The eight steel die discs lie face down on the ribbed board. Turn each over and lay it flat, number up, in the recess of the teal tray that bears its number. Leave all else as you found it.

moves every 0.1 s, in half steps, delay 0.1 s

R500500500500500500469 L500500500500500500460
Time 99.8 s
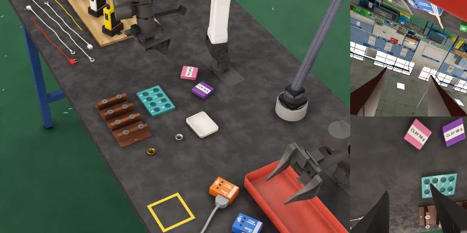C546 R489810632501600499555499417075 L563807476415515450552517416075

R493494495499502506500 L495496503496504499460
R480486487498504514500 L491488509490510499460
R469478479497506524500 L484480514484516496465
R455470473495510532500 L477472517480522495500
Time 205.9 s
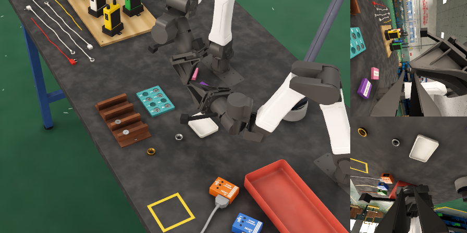C546 R511796573531584456549525583018 L510800571454499589526404512016

hold
R498494500
R500494500497502506500
hold
hold
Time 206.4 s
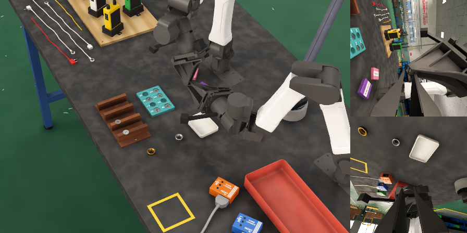C546 R511796572530585456549526583018 L510800571454499589526404512016

L507516505498504502484
hold
R502498502
L507518505
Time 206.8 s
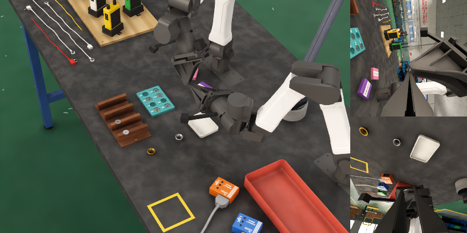C546 R511796572529585455549527583018 L510799571454498589527404512000

R502498502497502504516
hold
hold
L507516505498502500500
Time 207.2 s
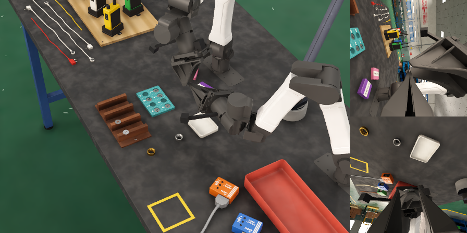C546 R511796572529585455549527583034 L510800571455499589527404512000

R500496502
R493488505
R487480508497502504500 L506514503498502498500
R480480509492512501500 L499506496505500491500
R478482509488524496500 L490498488514500476500
R474486510483538493500 L488494488533500440500
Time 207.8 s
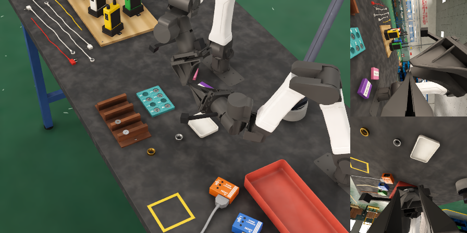C546 R510796573528585455551527582034 L510800571454499589526404512000

R478488511477548489500 L489494490551502402500
R486494516476554486500 L491488493567502370500
R487494518476558486500 L495478495578502352500
R489492519475560490500 L497472495584504340500
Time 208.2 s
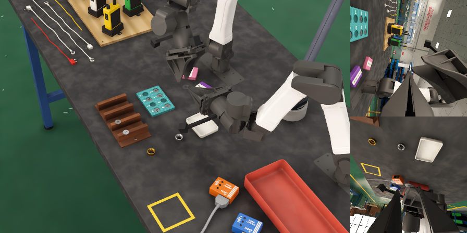C546 R507795576521581445566530569034 L508802570454499589489401494000

R491492519477562493500 L500480498587504333500
R499492518477562495500 L504492499588506325500
R502496514479564495500 L510500499589506321500
R509498509479564495500 L514500504591508319500
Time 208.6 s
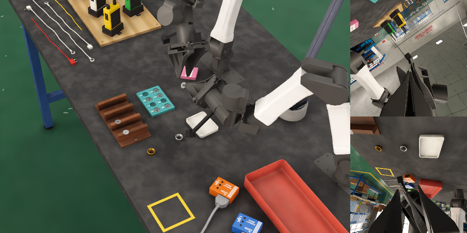C546 R508795580509574434582533547034 L507799569453497588433437462000

R514500500479564495500 L514500504591508319500
R516498490477564495500 L513506506591508319500
R511496481475564492500 L512518504589510317500
R504490474475566492500 L514522504584510324500
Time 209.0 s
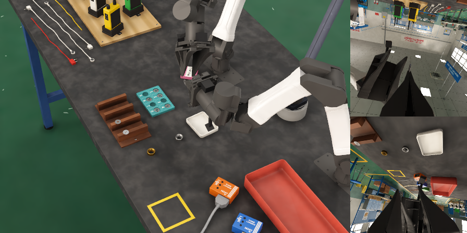C546 R512796581494569428591533524034 L507796569453495588412512454000

R496488469473566492500 L512516504576510339500
R493490467475564492500 L508506503566508366500
R489494466477562493500 L506498503554506391500
R488500470481556493500 L502494500542504417500
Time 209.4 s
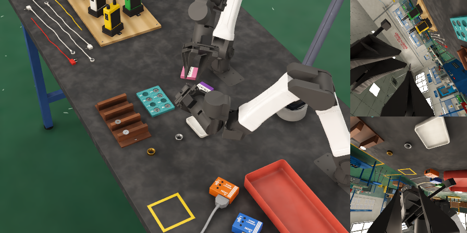C546 R514795577479563425595531500034 L508800570453498588443577472000

R492502473485546494500 L498492498531504440500
R492492473486532496500 L495492495522502461500
R492482475488520498500 L493492495516502474500
R493478479
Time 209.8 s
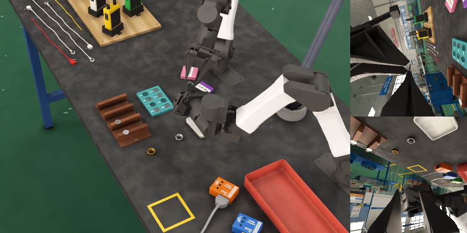C546 R514794574467559426594528481034 L509799571454499589468593484000

R494476483492506501500
hold
hold
hold
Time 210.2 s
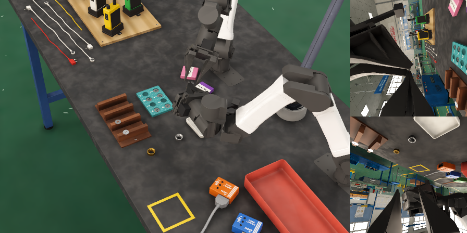C546 R514794573466559427594528478034 L509799571454499589473595487000

hold
R498480488492502501482
hold
hold
hold
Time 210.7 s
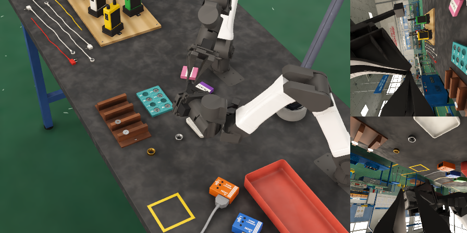C546 R514794573466559427594528478021 L509799571454499589473595487000

hold
hold
L493502495502502500516
hold
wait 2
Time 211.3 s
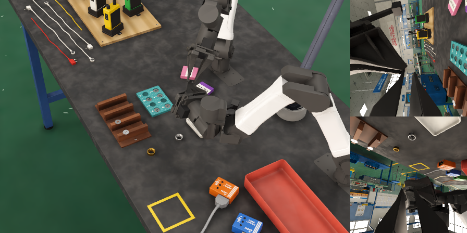C546 R514793572466558426594528478018 L509800570453499588474596487016

R501500506500500500500
R508524531507498497500
R504542553507500495500
R494556570501508490500
R473568575498518486500
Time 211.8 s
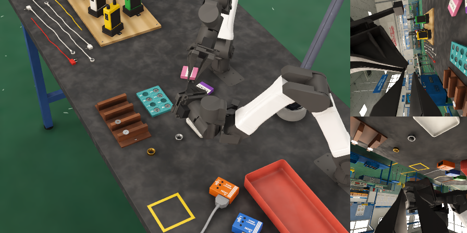C546 R514794575466557426594527478018 L509799570454499589474596487016

R451568562494528483500
R435570543493534481500
R423574527491538480500
R417578518491540480500
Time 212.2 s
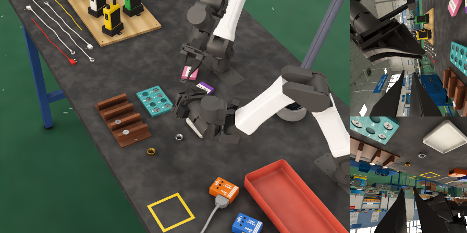C546 R508803585460560431591522466018 L509799570454499589474596487016

R413586512493540479500
R416590510493542479500
R420588511491542480500
R426584511491546480500
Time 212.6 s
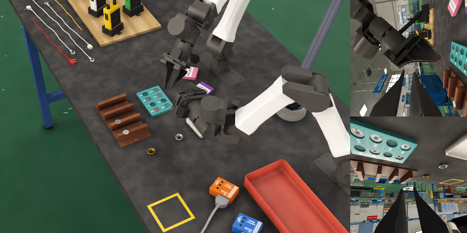C546 R495816590452565441584514448018 L509799570454499589474596487016

R431578514492548483500
R436564509492550485500
R439544503492552489500
R451534501496550489500
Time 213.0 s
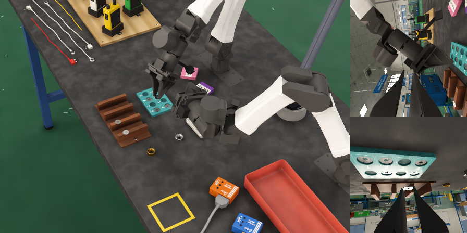C546 R485829592448571453571505430018 L509799570454499589474596487016

R474528500500542488500
R486518498502530488500
R489504494499520494500
hold
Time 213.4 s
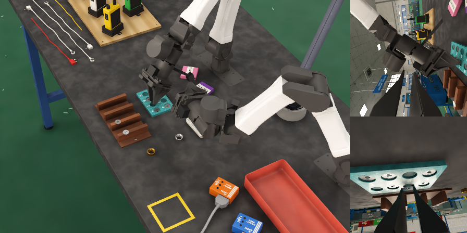C546 R483835593446576463559501419018 L509799570454499589474596487016

hold
hold
R491494491496506501500
R486492486494506501500
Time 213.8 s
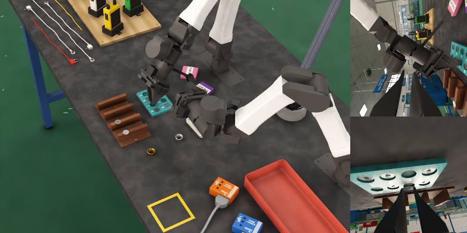C546 R483835593446576463556500417018 L509799570454499589474596487016

R484494484492506501500
R484494482492508503500
R484490482492506503500
hold
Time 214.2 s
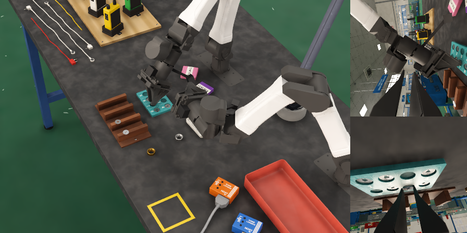C546 R483836593446576464555499417018 L509799570454499589474596487016

R486490486493504503500
hold
hold
R488490488495502503508
hold
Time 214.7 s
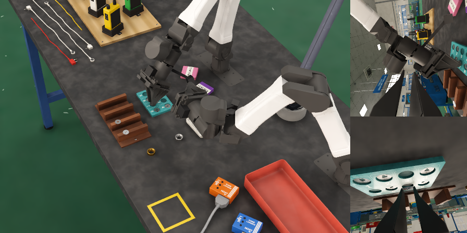C546 R482836592446575463554498416018 L509799570454499589474596487016

hold
hold
R493482493498502502500 L498500502499500508500
R502464502500502498500 L501510504491498517500
R500440498503502496500 L503514507478496543500
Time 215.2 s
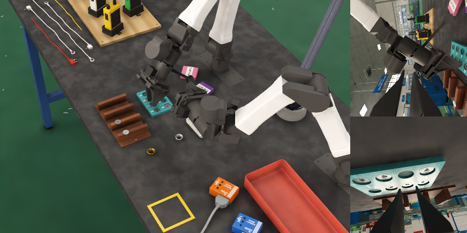C546 R482836592445575463554498416026 L509799570454499589474596487016

R488416486502502498500 L503514505458496579500
R465404463502502502518 L503512505441496613500
R441414437499502504500 L503500507427498639500
R422440414499502504500 L501486506419498656500
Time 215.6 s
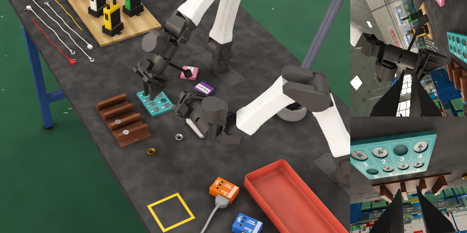C546 R479825589445575463554498416039 L509804570453500588450583473016

R409474402500500502500 L498482502415498665500
R404502397499500504500 L496488499413496665500
R402516397497500506500 L495498495413496665500
R412532408497500510500 L493500495411496665500
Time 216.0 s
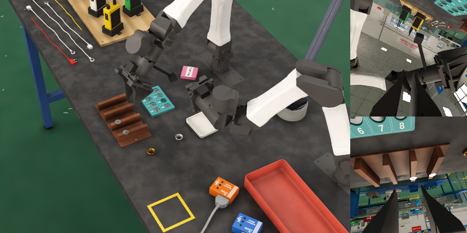C546 R466820576444573462555498416044 L510801572454499589413520455016

R435556432499498510500 L491496495411496667500
R463570460503496507500 L489486492412496671500
R484570482506496503500 L489474494414496673500
R495556491 L491466495419498668500
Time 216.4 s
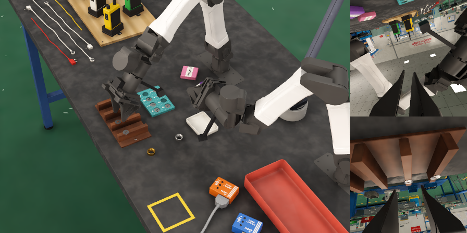C546 R458827567443573462555499417044 L510806571454502589424448462016

L493460495429498651500
L494462497444498623500
L496472497461498587500
R500518498
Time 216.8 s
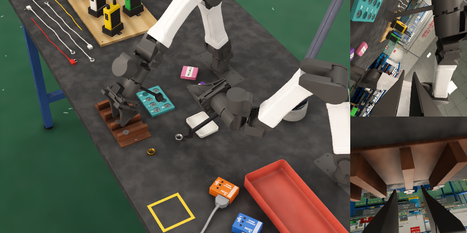C546 R457831567443572462556500417044 L510803571453501588465408483016

hold
L500506502
hold
R504522501506498499472
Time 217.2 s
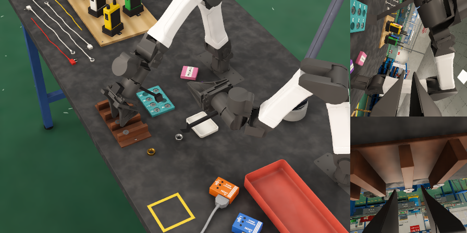C546 R457831566442572461556500417044 L509799570453499588487401492016

hold
hold
hold
hold
hold
